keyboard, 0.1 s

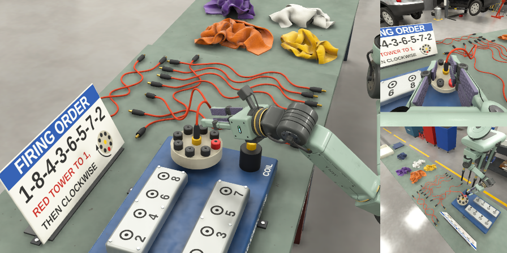R 58 707 1058, -67 38 64, 68 -1 73, 28. Base. Camera 911, 0 57 82, 100 0 0

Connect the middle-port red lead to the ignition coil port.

> a9 r16 w7 k2 q6 l2
